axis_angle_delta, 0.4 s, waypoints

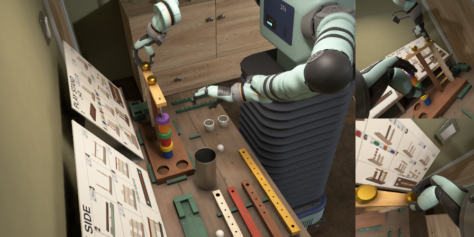R 547 -49 304, -1 1 -100, 80 -59 -2, 19, tips 12 24 104, 18 56 105, 3 55 105. L 411 130 220, 43 -44 -79, -81 22 -55, 46, tips 13 -10 104, 18 -69 105, 3 -69 105. Base. Camera 691 941 882, -18 -75 -64, -95 30 -9

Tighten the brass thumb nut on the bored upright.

right position: 0.0 0.2 0.3; rotation: -0.03 -0.01 -1.00 24.1; gripper: 0.4; thumb: 0.3 1.4 -0.4; index: 0.0 -1.1 -0.3; middle: 0.0 -0.5 -0.2
left position: 0.0 0.1 0.0; gripper: 4.7; thumb: 0.0 0.0 0.0; index: 0.0 0.0 0.0; middle: 0.0 0.0 0.0
base: 0.0 0.0 0.0
